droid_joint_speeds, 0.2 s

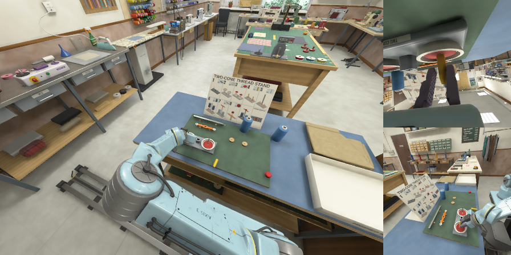R joints -97 60 -58 107 -142 -12 -142, 449 434 72, 71 0 -71, 0 100 1, 20. Torso joints 489. Base. Head 23 48. Camera 13 216 675, 62 26 -74, 39 -92 0

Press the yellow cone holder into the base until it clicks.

[-0.02, -0.09, -0.12, -0.05, -0.03, -0.16, 0.01, 0.72, 0.000, 0.000, 0.000, 0.00, 0.00, 0.00]
